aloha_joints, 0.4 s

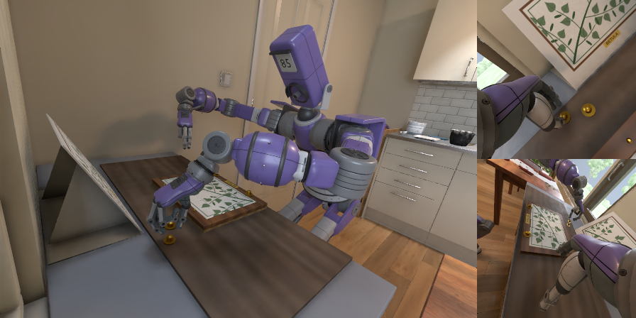R joints 142 79 -96 97 123 -76 -53, 481 -333 130, 0 0 -100, 36 93 0, 96, tips 15 -11 123, 24 105 124, 6 105 125, -10 40 66. L joints 122 34 -83 81 60 -65 45, 692 134 53, 0 0 -100, -100 9 0, 23, tips 15 -28 124, 23 -66 125, 6 -66 125, -10 -40 66. Torso joints 254. Base. Camera 838 597 383, -54 -79 -30, -84 54 11
[2.124, 0.601, -1.456, 1.409, 1.049, -1.143, 0.794, 0.24, 0.015, -0.028, 0.124, 0.023, -0.066, 0.125, 0.006, -0.066, 0.125, -0.010, -0.040, 0.066, 2.485, 1.387, -1.671, 1.691, 2.150, -1.328, -0.919, 1.00, 0.015, -0.011, 0.123, 0.024, 0.105, 0.124, 0.006, 0.105, 0.125, -0.010, 0.040, 0.066, 0.254, 0.000, 0.000, 0.000]

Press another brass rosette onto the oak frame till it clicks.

[2.113, 0.599, -1.457, 1.398, 1.040, -1.130, 0.791, 0.24, 0.015, -0.028, 0.124, 0.023, -0.066, 0.125, 0.006, -0.066, 0.125, -0.010, -0.040, 0.066, 2.485, 1.387, -1.671, 1.690, 2.150, -1.328, -0.919, 1.00, 0.015, -0.011, 0.124, 0.024, 0.105, 0.125, 0.006, 0.105, 0.125, -0.010, 0.040, 0.066, 0.254, 0.000, 0.000, 0.000]
